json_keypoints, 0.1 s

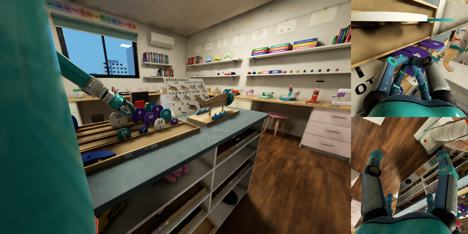R 371 -196 1179, 0 0 -100, 0 100 0, 126, tips 0 -73 123, 72 0 123, 0 72 123, -72 0 123. L 333 704 923, 75 0 -67, 47 71 53, 6, tips 0 9 123, 9 0 122, 0 -10 122, -10 0 122. Base. Head 52 17. Camera 134 73 1087, 59 75 -30, 78 -62 0
{"right": {"points": [371.4, -196.0, 1298.9, 371.1, -269.0, 1178.8, 371.0, -122.9, 1179.0], "thumb": [0.0, -72.6, 123.2], "index": [72.4, 0.0, 123.3], "middle": [0.0, 72.4, 123.3], "ring": [-72.4, 0.0, 123.3]}, "left": {"points": [243.8, 704.1, 1002.6, 339.3, 713.2, 929.4, 327.1, 694.9, 915.8], "thumb": [0.0, 9.1, 122.6], "index": [9.4, 0.0, 122.1], "middle": [0.0, -10.2, 121.9], "ring": [-10.0, 0.0, 122.5]}, "base": [0.0, 0.0, 0.000], "head": [0.901, 0.302]}

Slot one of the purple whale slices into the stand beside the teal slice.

{"right": {"points": [371.3, -196.1, 1298.9, 371.0, -269.0, 1178.8, 371.0, -122.9, 1179.0]}, "left": {"points": [243.7, 703.4, 1012.2, 337.9, 710.5, 937.5, 328.5, 696.3, 927.0], "thumb": [0.0, -8.1, 111.5], "index": [-13.1, 0.0, 106.6], "middle": [0.0, 12.5, 106.0], "ring": [12.9, 0.0, 106.5]}}
